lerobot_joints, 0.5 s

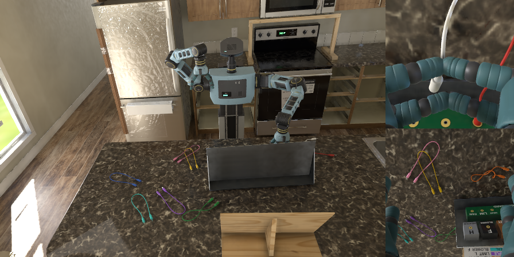R joints -17 142 57 92 -36 108 136, 363 -195 450, 0 0 -100, 0 100 0, 112, tips 19 -66 131, 19 66 131, -19 66 131, -19 -66 131. L joints 106 41 -119 78 -74 76 125, 553 264 92, -1 1 -100, -6 100 1, 0, tips 19 0 108, 19 -11 107, -19 -5 106, -19 4 106. Torso joints 763. Base. Camera 1915 -90 1146, -84 -10 -54, -7 99 -8
{"right_j1.pos": -16.5, "right_j2.pos": 142.3, "right_j3.pos": 57.0, "right_j4.pos": 91.6, "right_j5.pos": -36.2, "right_j6.pos": 108.3, "right_j7.pos": 135.8, "right_grip.pos": 100, "right_thumb_x.pos": 18.6, "right_thumb_y.pos": -65.9, "right_thumb_z.pos": 131.1, "right_index_x.pos": 18.6, "right_index_y.pos": 65.7, "right_index_z.pos": 131.2, "right_middle_x.pos": -18.6, "right_middle_y.pos": 65.7, "right_middle_z.pos": 131.2, "right_ring_x.pos": -18.6, "right_ring_y.pos": -65.7, "right_ring_z.pos": 131.2, "left_j1.pos": 105.9, "left_j2.pos": 41.1, "left_j3.pos": -118.9, "left_j4.pos": 78.4, "left_j5.pos": -74.0, "left_j6.pos": 75.7, "left_j7.pos": 125.4, "left_grip.pos": 0, "left_thumb_x.pos": 18.6, "left_thumb_y.pos": -0.1, "left_thumb_z.pos": 108.2, "left_index_x.pos": 18.6, "left_index_y.pos": -10.6, "left_index_z.pos": 107.5, "left_middle_x.pos": -18.6, "left_middle_y.pos": -5.2, "left_middle_z.pos": 106.1, "left_ring_x.pos": -18.6, "left_ring_y.pos": 4.1, "left_ring_z.pos": 105.6, "t1.pos": 763.3, "forward.pos": 0.0, "left.pos": 0.0, "turn_left.pos": 0.0}

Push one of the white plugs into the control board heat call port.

{"right_j1.pos": -16.4, "right_j2.pos": 142.2, "right_j3.pos": 57.0, "right_j4.pos": 91.6, "right_j5.pos": -36.1, "right_j6.pos": 108.3, "right_j7.pos": 135.9, "right_grip.pos": 100, "right_thumb_x.pos": 18.6, "right_thumb_y.pos": -65.8, "right_thumb_z.pos": 131.2, "right_index_x.pos": 18.6, "right_index_y.pos": 65.7, "right_index_z.pos": 131.2, "right_middle_x.pos": -18.6, "right_middle_y.pos": 65.7, "right_middle_z.pos": 131.2, "right_ring_x.pos": -18.6, "right_ring_y.pos": -65.7, "right_ring_z.pos": 131.2, "left_j1.pos": 100.3, "left_j2.pos": 34.6, "left_j3.pos": -117.8, "left_j4.pos": 66.8, "left_j5.pos": -73.0, "left_j6.pos": 73.6, "left_j7.pos": 121.7, "left_grip.pos": 0, "left_thumb_x.pos": 18.6, "left_thumb_y.pos": -12.6, "left_thumb_z.pos": 95.8, "left_index_x.pos": 18.6, "left_index_y.pos": 8.3, "left_index_z.pos": 90.4, "left_middle_x.pos": -18.6, "left_middle_y.pos": 10.7, "left_middle_z.pos": 91.6, "left_ring_x.pos": -18.6, "left_ring_y.pos": -10.9, "left_ring_z.pos": 91.5, "t1.pos": 763.3, "forward.pos": 0.0, "left.pos": 0.1, "turn_left.pos": 0.0}
